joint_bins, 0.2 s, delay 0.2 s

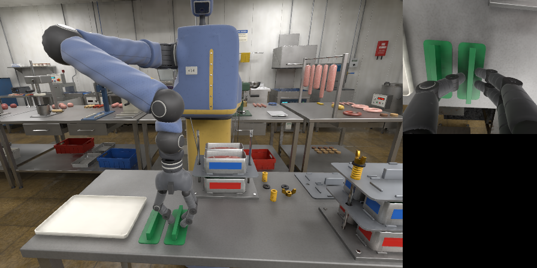R joints 93 17 -115 95 -65 2 72, 751 2 32, -1 1 -100, -9 100 2, 20, tips 0 -21 176, 15 20 178, -15 21 178. Torso joints 795. Base. Camera 1257 168 485, -94 -15 -31, -15 99 -2

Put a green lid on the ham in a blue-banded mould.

128 128 128 128 128 128 128 12 128 130 128 128 126 128 128 126 128 128 128 128 128
